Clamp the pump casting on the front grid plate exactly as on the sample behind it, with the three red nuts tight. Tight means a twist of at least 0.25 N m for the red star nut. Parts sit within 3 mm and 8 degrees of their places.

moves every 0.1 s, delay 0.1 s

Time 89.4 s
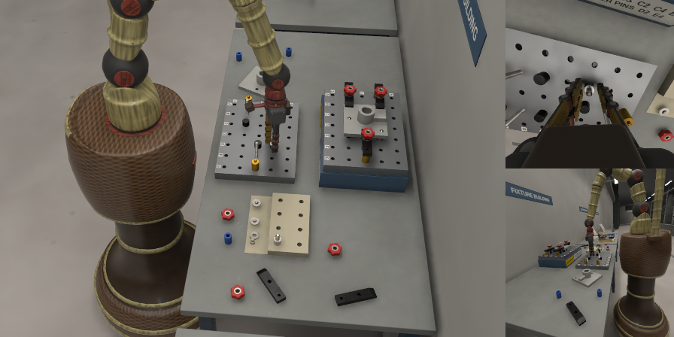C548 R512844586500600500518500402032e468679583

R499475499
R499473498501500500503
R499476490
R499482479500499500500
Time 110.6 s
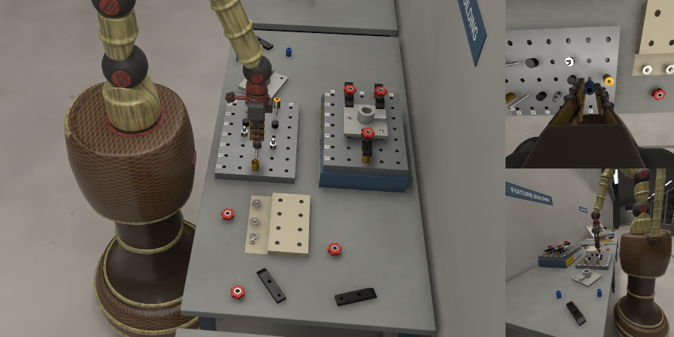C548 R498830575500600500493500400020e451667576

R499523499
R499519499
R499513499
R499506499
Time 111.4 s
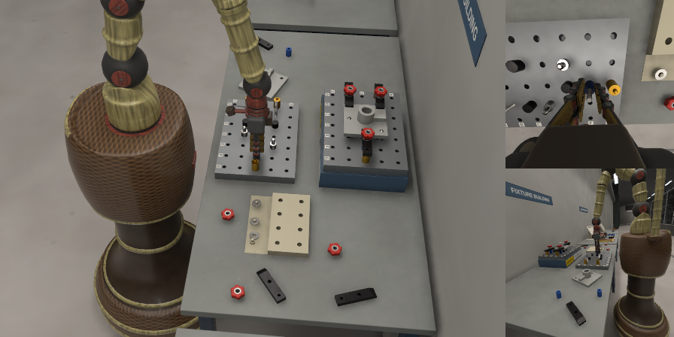C548 R498842575500600500493500400020e461674576

hold
hold
hold
hold
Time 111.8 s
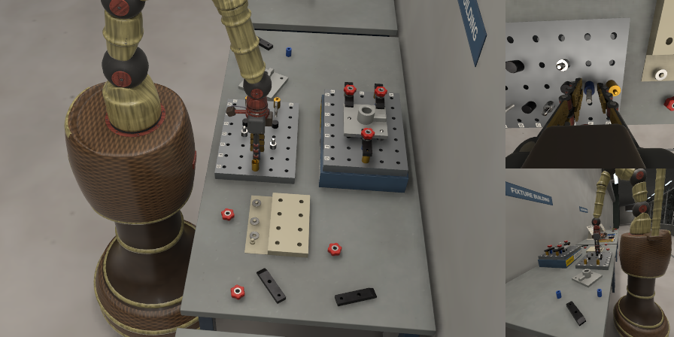C548 R498842575500600500493500400032e461675576

hold
hold
R499491500
R499482500
R499474499
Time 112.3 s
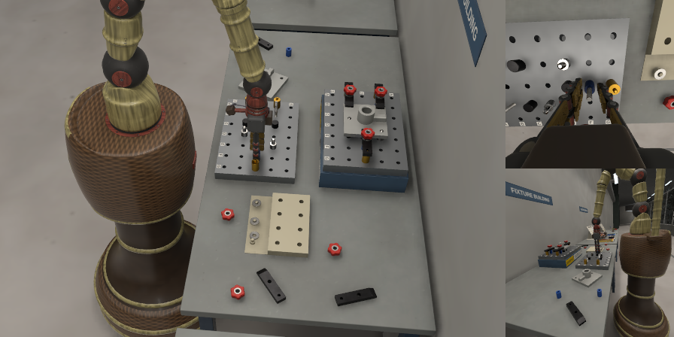C548 R498840575500600500493500400032e460674576

R498471499500500500503
R499470499
R499472501
R498477511
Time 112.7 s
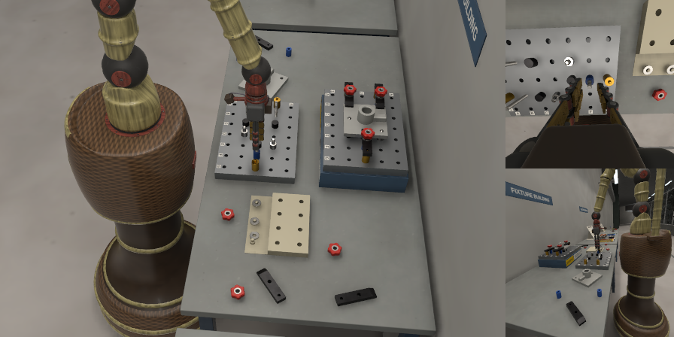C548 R497828575501600500493500400032e451666576

R496482524
R494488541
R492492554
R491496561
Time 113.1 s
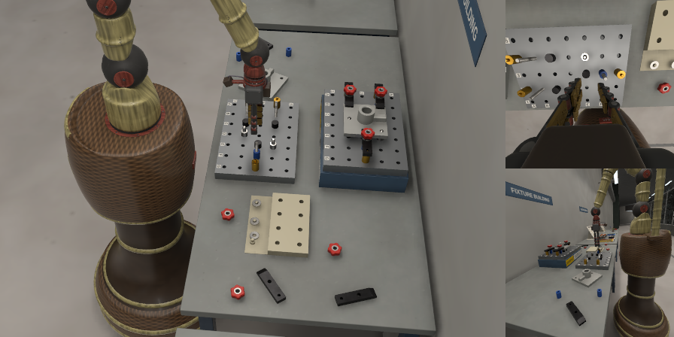C548 R496822588500600499493499400035e443662581

R491498563
R491500563
R490502563
R490504563
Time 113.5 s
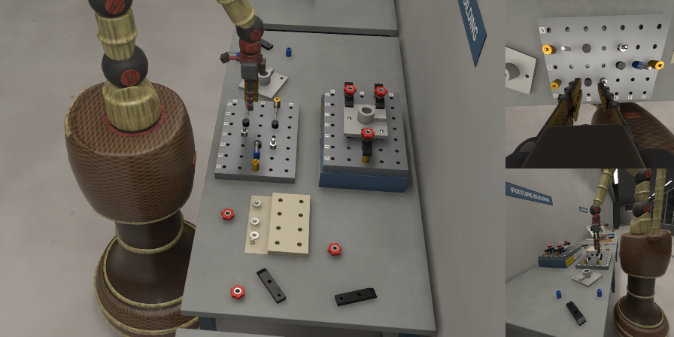C548 R493822616501600498493499400035e442662593

R491505563
R491505563
R490506563
R490507563
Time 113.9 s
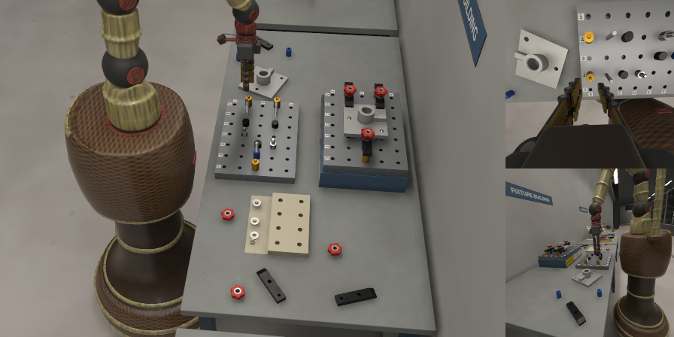C548 R489824643501600499493499400035e443666607

R491507563
R492507563
R491509563501500500500
R491510562
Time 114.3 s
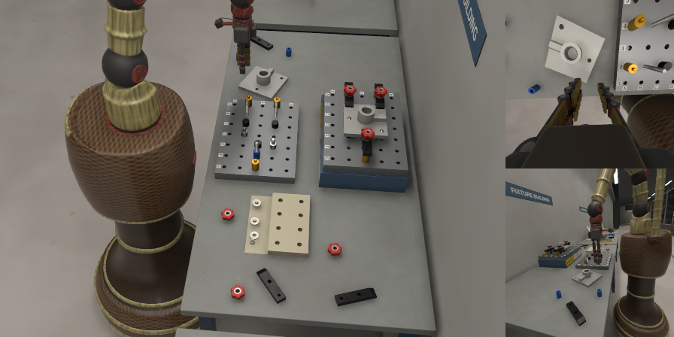C548 R486828671500600499493499400035e444672622

R491511562
R491512561
R491514559
R493514551
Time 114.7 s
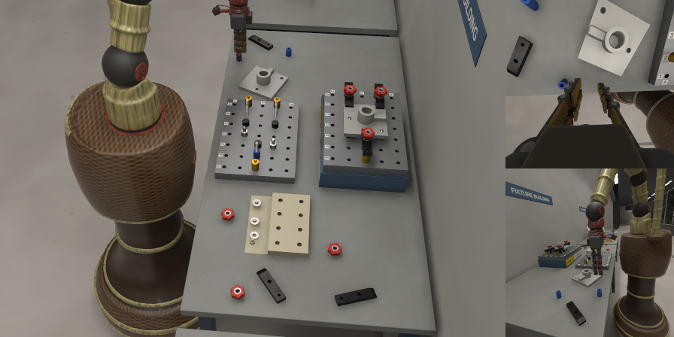C548 R482833697500600498493498400035e445682639

R495514540
R497511525
R498508512
R499504503
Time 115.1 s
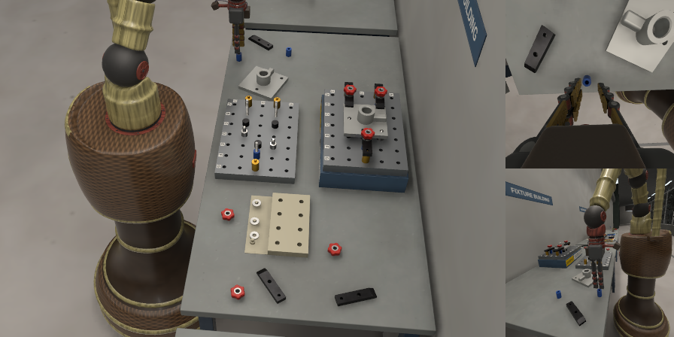C548 R480839713500600499493499400035e445692650

R499501500
R499499500
hold
hold
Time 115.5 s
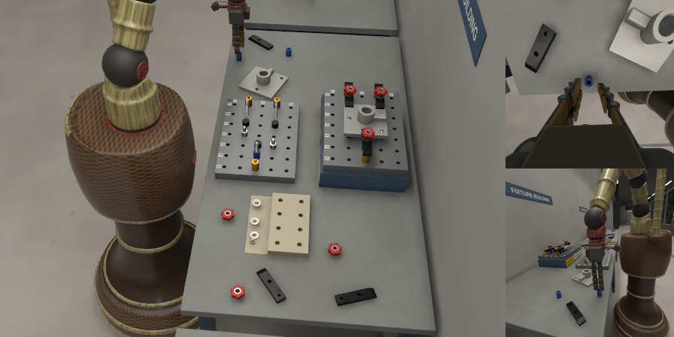C548 R480840713500600500493500400035e445693651

hold
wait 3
R501503500
R502509500
R502515499
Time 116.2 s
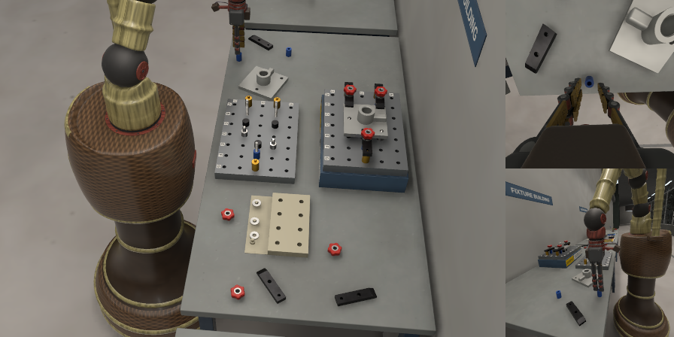C548 R481842714500600500493500400035e445694651

R500516499
R499513499
R499509499
R499504499
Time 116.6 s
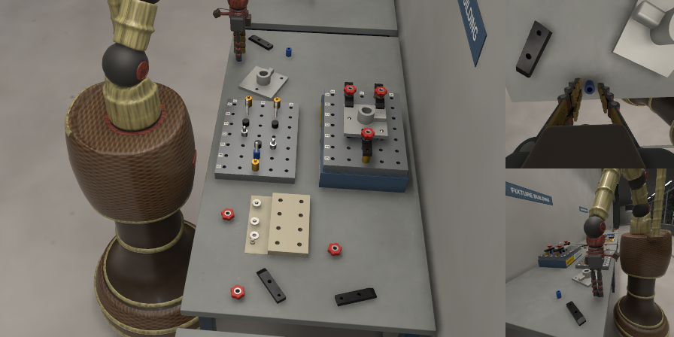C548 R481849714500600500493500400035e447698654

hold
hold
R499498499500500500476
hold
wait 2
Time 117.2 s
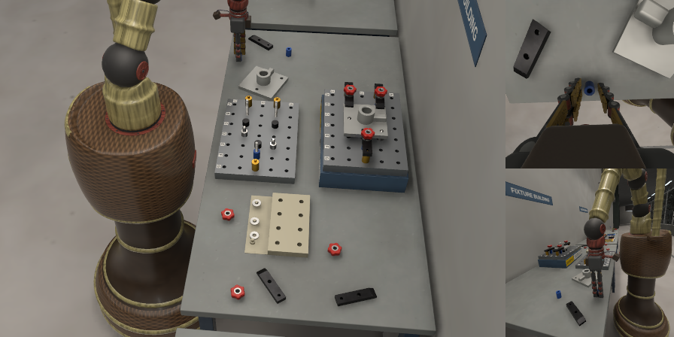C548 R481850714500600500493500400035e447699654

hold
hold
hold
hold
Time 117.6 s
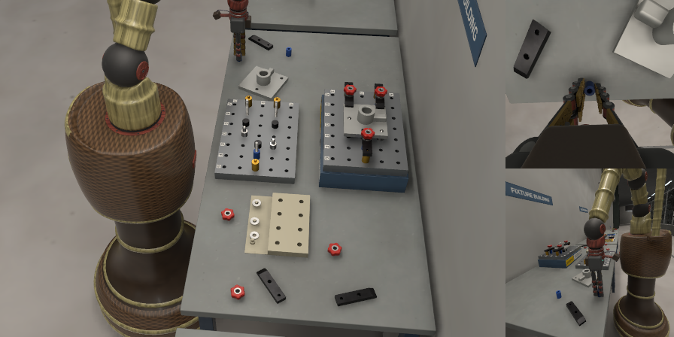C548 R481850714500600500493500400021e447699654

hold
hold
hold
hold
R499492499
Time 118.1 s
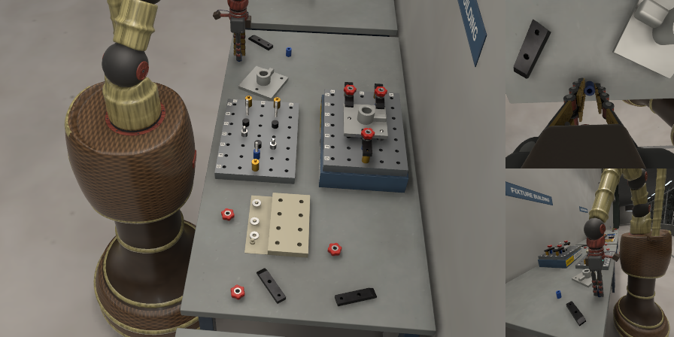C548 R481850714500600500493500400020e447699654

R499485497
R500480489
R501479478
R503477464
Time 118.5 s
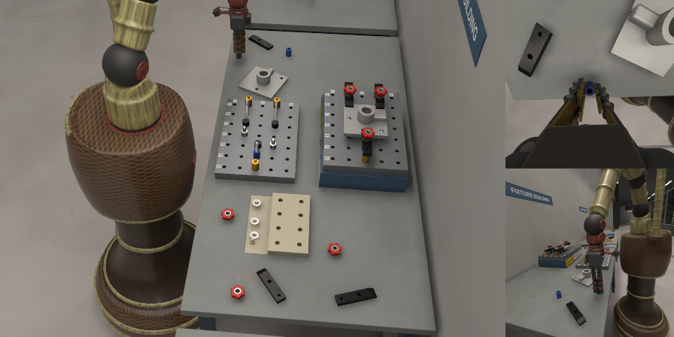C548 R481845712500600500493500400020e446695652

R504476452
R505477445
R505478443
R505480442
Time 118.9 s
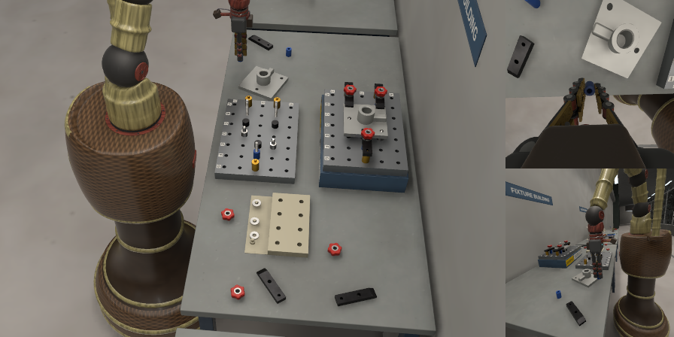C548 R483835694501600501493501400020e446683638

R505481443
R505482442
R505483441
R506484441499500500500
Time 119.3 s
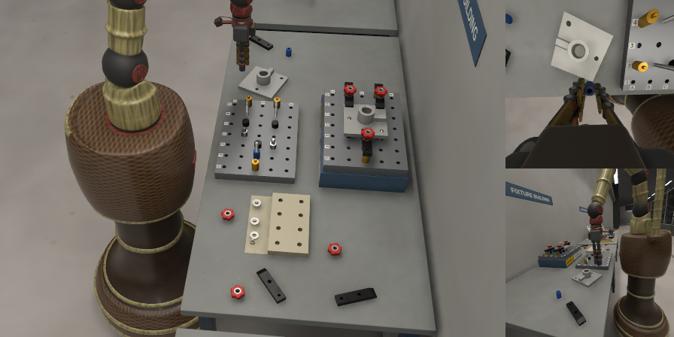C548 R486828669500600501492501400020e444673622

R506485441
R505487442
R505490445
R504495452
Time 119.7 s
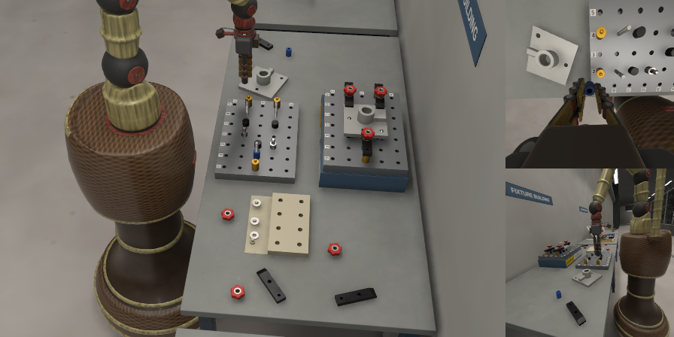C548 R488822644500600501492501400020e441665607

R503499462
R502503476
R501505488
R500503495
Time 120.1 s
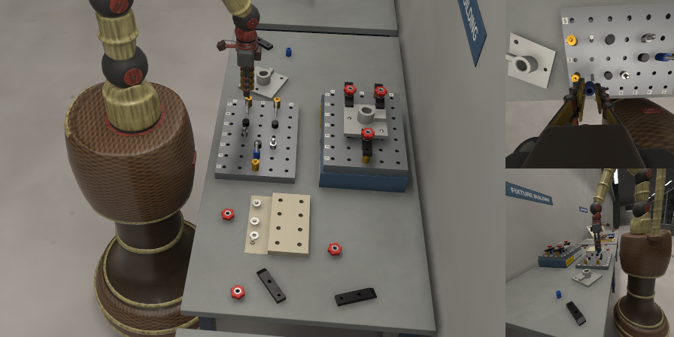C548 R490821628500600501492501400020e441664599

R499501497
hold
hold
hold
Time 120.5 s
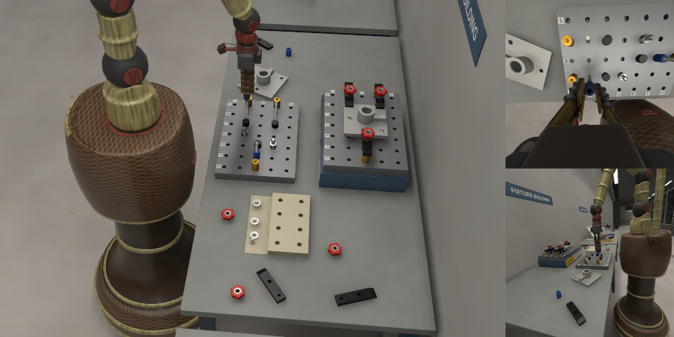C548 R490823626500600500493500400020e442664599

hold
hold
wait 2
R500502499
R500507499
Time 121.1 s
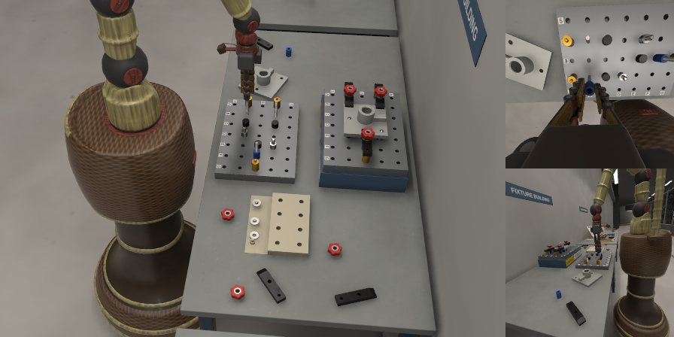C548 R490823626500600500493500400020e442664599

R499511500
R499513500
R499519499
R499522499
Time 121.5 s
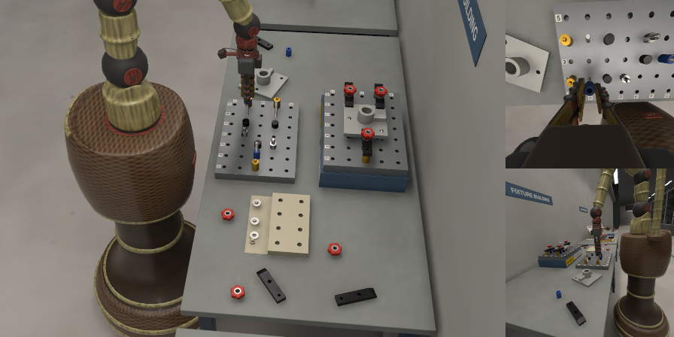C548 R490829627500600500493500400020e446667601

R499523499
R500523499
R500519499
R499513499
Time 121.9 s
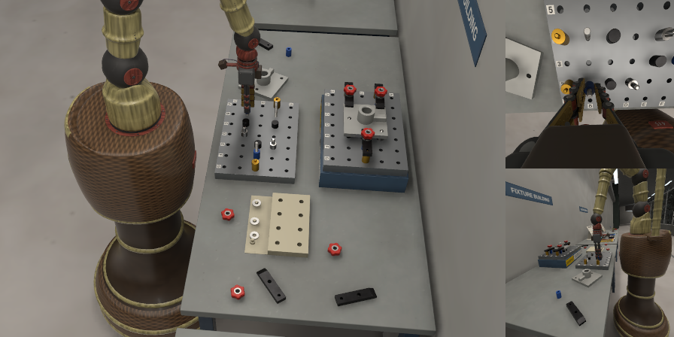C548 R490840627500600500493500400020e453673605

R499506499
hold
hold
R499500499500500500512
hold
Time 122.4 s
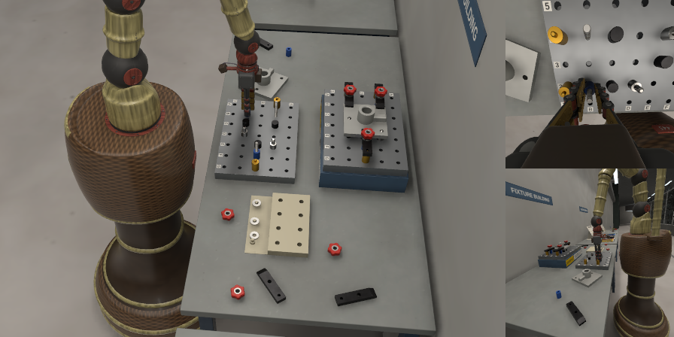C548 R490842627500600500493500400020e455676607

hold
hold
hold
hold
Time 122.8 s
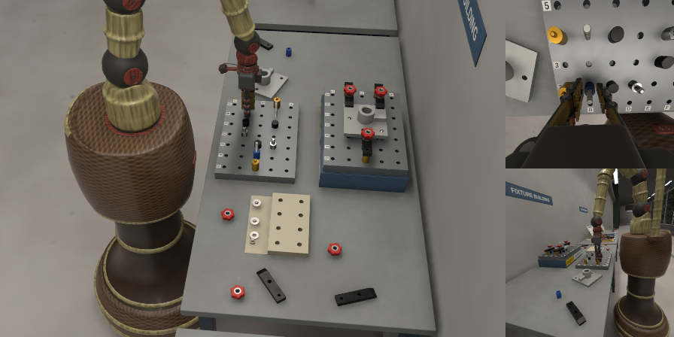C548 R490843627500600500493500400032e455676607

hold
hold
R499498499
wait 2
R499491499
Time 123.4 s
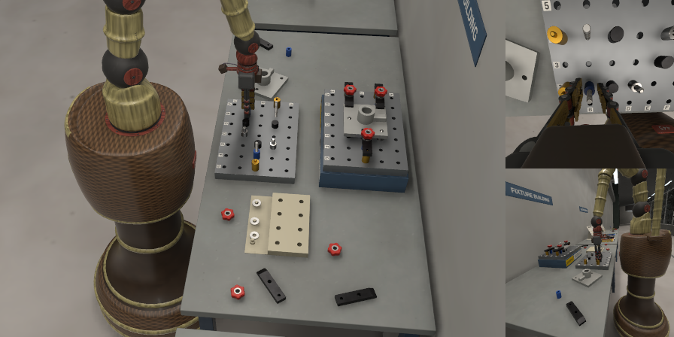C548 R490842626500600500493500400032e455676607

R499483499
R499476500
R499473499
R499471499
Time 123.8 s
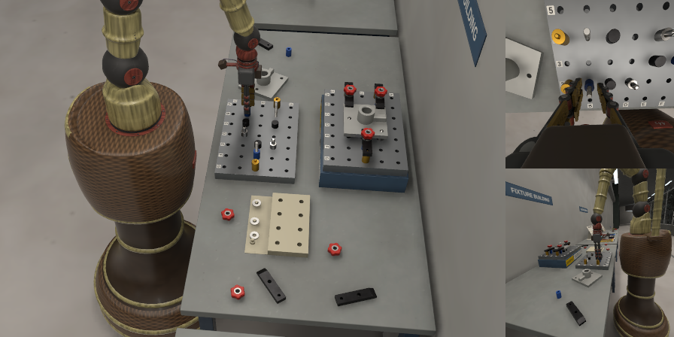C548 R490837626500600500493500400032e451672604

R500472501500500500503
R503478509
R507485518
R514490533
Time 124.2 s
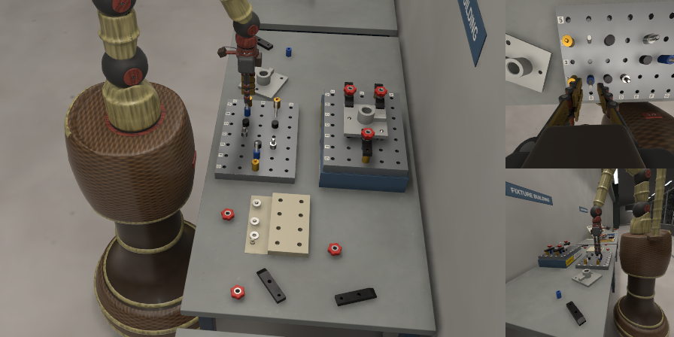C548 R491826628501600500493500400032e444666601

R518493546500500501500
R521496553
R522498555
R522500555
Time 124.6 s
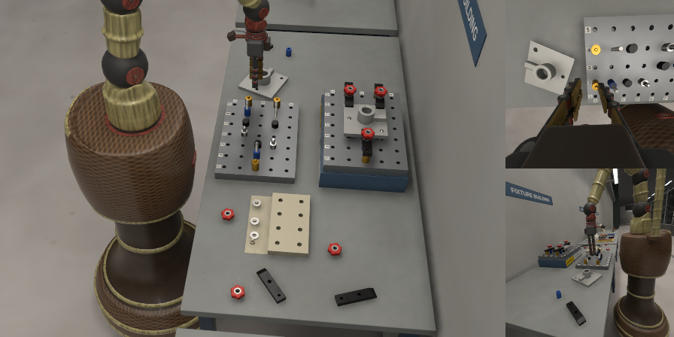C548 R498823646500600499493499400035e448669610

R522501555
R522502555
R522503555
R522505555
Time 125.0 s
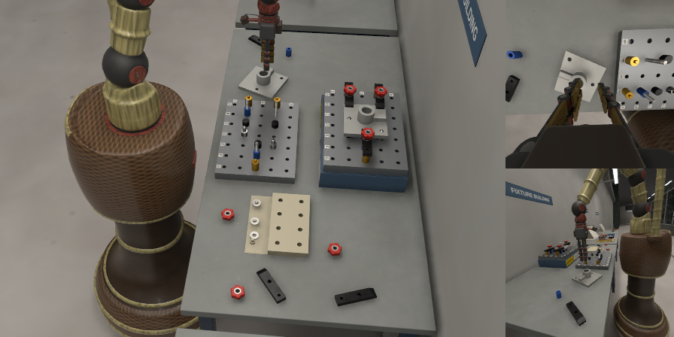C548 R509824671500600499493499400035e455678623

R522507555
R522508555
R522510554
R521513552
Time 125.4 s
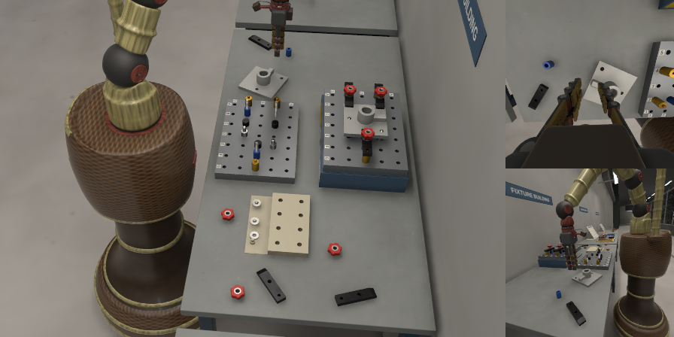C548 R519828695499600499492499400035e462690637

R520515549
R516517540
R512518530
R507515516
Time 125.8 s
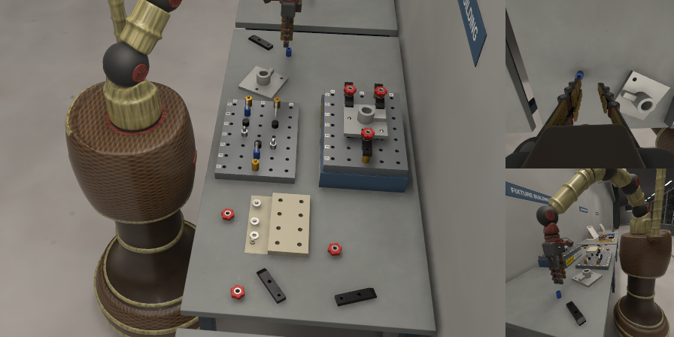C548 R528835716499600499492499400035e468708650

R503509505
R500503500
R499501499
hold
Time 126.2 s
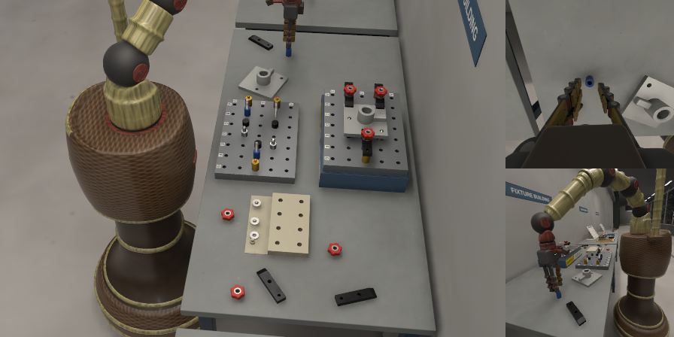C548 R530840721500600499492499400035e470714653

hold
hold
hold
R499498498
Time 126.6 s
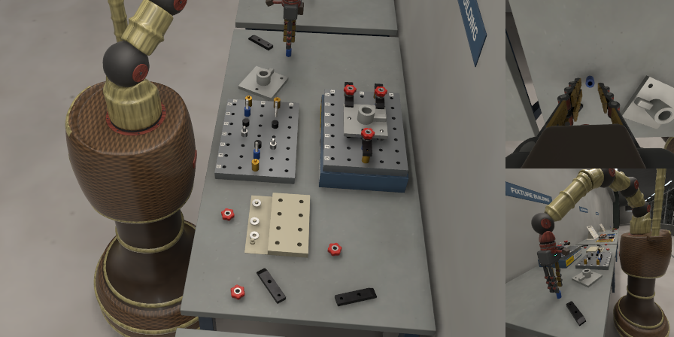C548 R530841721500600500492500400035e470715653

hold
hold
R499497498
hold
hold
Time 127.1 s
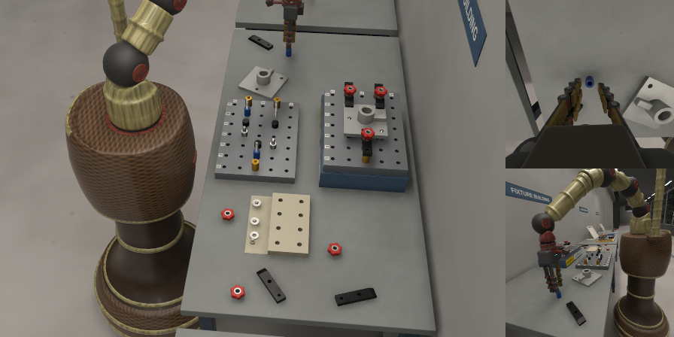C548 R530841721500600500492500400035e470715653

hold
R499503499
R500509499
R500515499
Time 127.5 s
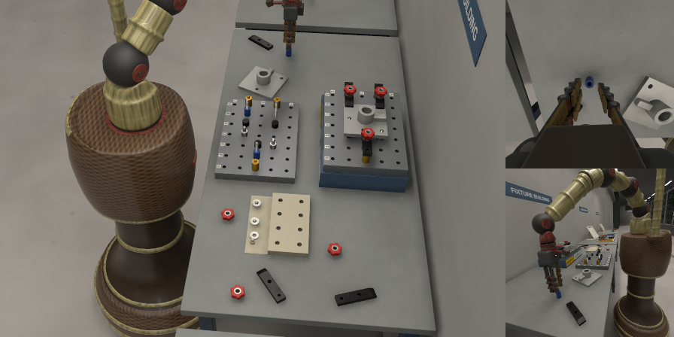C548 R530842720500600500492500400035e470715653

R500516499
R499514498
R499508499
hold
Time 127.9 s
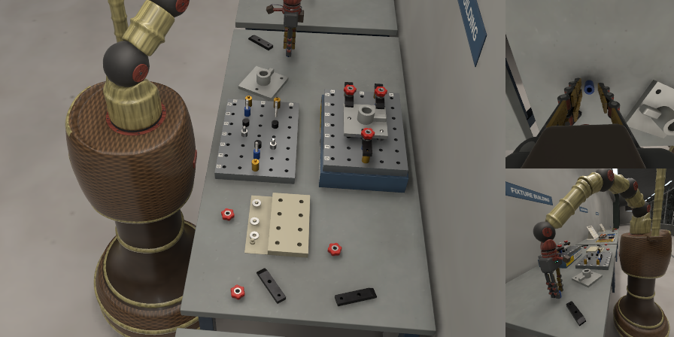C548 R530849720500600500492500400035e472720654

R498499499
R499498499500500500476
hold
hold
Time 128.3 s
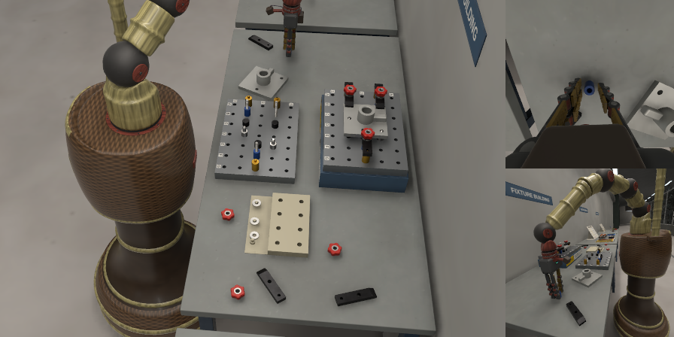C548 R530849720500600500492500400035e472721654

hold
hold
R498498498
hold
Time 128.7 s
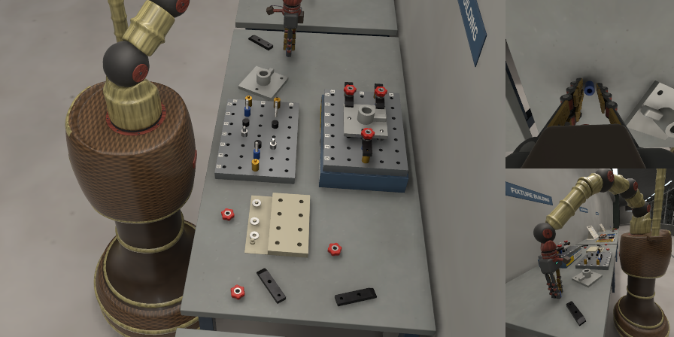C548 R530850720500600500492500400025e472721654

hold
hold
hold
hold
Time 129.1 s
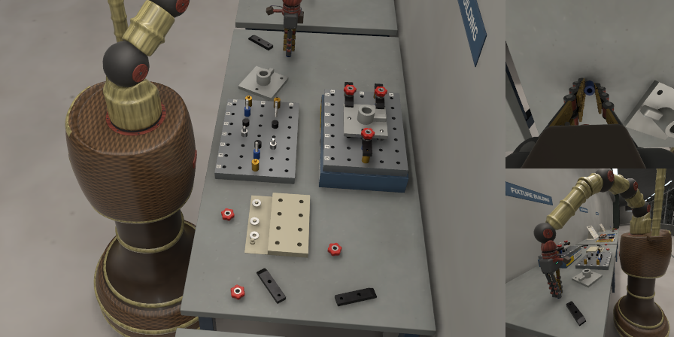C548 R530850720500600500492500400020e472721654

hold
hold
hold
R499498500
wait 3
R499491499
R498484497
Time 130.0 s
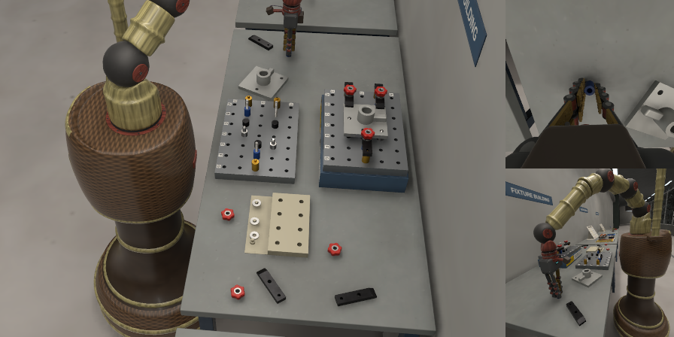C548 R530850721500600500492500400020e472721654

R497478486
R495477472
R493476456
R491476446
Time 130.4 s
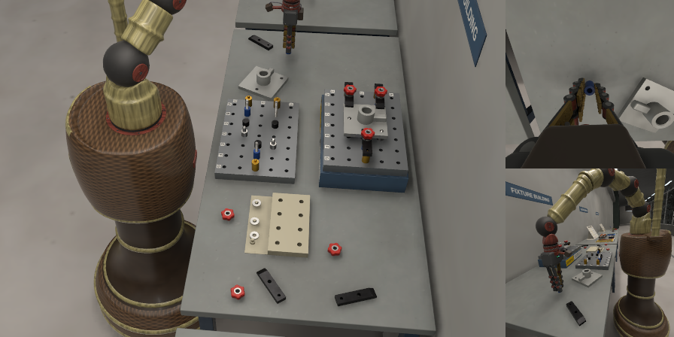C548 R529842715500600500492500400020e470712650

R490477440
R490478439
R490480438
R490481438
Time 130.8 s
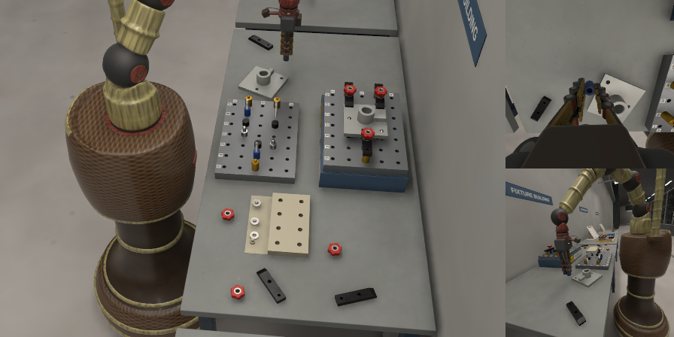C548 R525833691500600501492501400020e467694635

R489482438
R489483438
R490484437
R490485437
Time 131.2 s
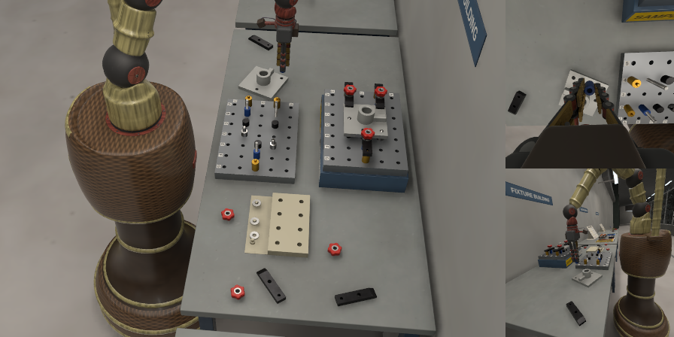C548 R521826664500600501492501400020e462680620

R490487437
R490490439
R491494447499500500500
R493498457
